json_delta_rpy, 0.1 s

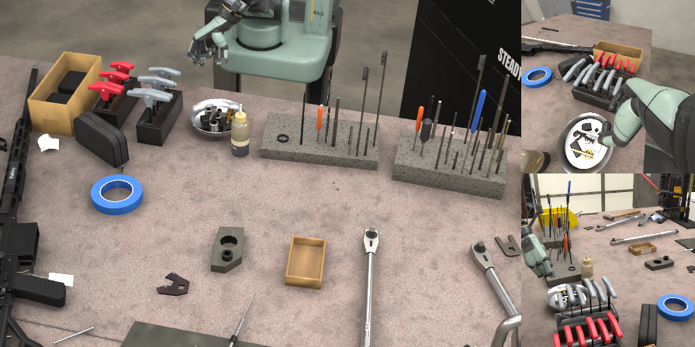R 535 -27 160, 42 17 -89, 4 -98 -17, 14, tips 17 26 106, 17 66 108, 6 43 74, -10 40 66. Camera 2250 497 1297, -75 -16 -64, -23 97 3

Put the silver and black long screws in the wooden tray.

{"arm": {"position": {"x": 1.7, "y": 3.8, "z": -7.2}, "rotation": {"roll": -1.1, "pitch": 2.2, "yaw": -0.3}, "grip": 0.12, "thumb": {"thumb_x": -0.9, "thumb_y": -3.3, "thumb_z": 0.8}, "index": {"index_x": -0.9, "index_y": 3.8, "index_z": 1.8}, "middle": {"middle_x": 0.0, "middle_y": 0.0, "middle_z": 3.0}, "ring": {"ring_x": 1.0, "ring_y": 0.0, "ring_z": 2.0}}}
